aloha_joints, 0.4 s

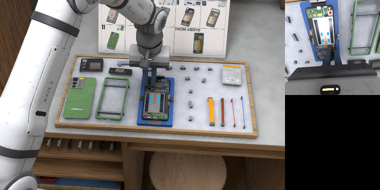R joints 19 40 98 1 41 -26, 591 -184 50, 1 0 -100, -11 99 0, 11. Torso joints 535. Base. Camera -281 -346 912, 68 14 -72, 19 -98 -1
[0.336, 0.705, 1.713, 0.009, 0.720, -0.456, 0.10, 0.535, 0.000, 0.000, 0.000]

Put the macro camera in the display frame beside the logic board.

[0.336, 0.717, 1.714, 0.009, 0.707, -0.455, 0.00, 0.535, 0.000, 0.000, 0.000]
